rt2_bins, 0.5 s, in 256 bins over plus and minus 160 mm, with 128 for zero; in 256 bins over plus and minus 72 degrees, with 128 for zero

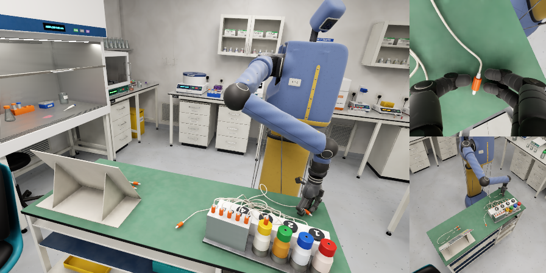R 577 120 2, -1 1 -100, -85 53 1, 24, tips 0 -24 158, 15 22 160, -15 22 160. Base. Camera 1560 -61 718, -86 -32 -38, -37 92 6

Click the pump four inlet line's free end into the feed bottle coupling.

0 128 128 129 128 128 128 232 128 133 128 128 123 128 128 122 128 128 128 128
